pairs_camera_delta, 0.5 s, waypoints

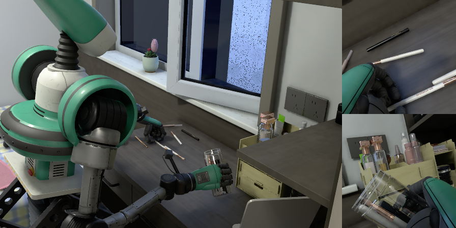R 169 195 1396, 51 10 86, 83 -34 -45, 28, tips 16 20 123, 21 68 124, 5 59 124, -12 64 120, -27 77 108. L -65 129 1814, 11 98 16, -82 18 -54, 5, tips 18 -32 106, 19 -60 107, 6 -44 74, -10 -40 66, -21 -39 60. Base. Camera 781, 3 -93 -37

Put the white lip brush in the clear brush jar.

R: position x=+0 y=+0 z=+0 rotation rx=+0.3 ry=-0.1 rz=+0.2 grip=-15 thumb thumb_x=+1 thumb_y=+28 thumb_z=-6 index index_x=+0 index_y=-15 index_z=-4 middle middle_x=+0 middle_y=-10 middle_z=-4 ring ring_x=+1 ring_y=-6 ring_z=-2 little little_x=+0 little_y=-2 little_z=+0 | L: position x=+0 y=+1 z=+1 rotation rx=+0.2 ry=+0.0 rz=+0.5 grip=-4 thumb thumb_x=+0 thumb_y=-4 thumb_z=+0 index index_x=+0 index_y=+8 index_z=+0 middle middle_x=+0 middle_y=+1 middle_z=+0 little little_x=+0 little_y=+0 little_z=+0 | base forward=+0 left=+1 turn_left=+0.0
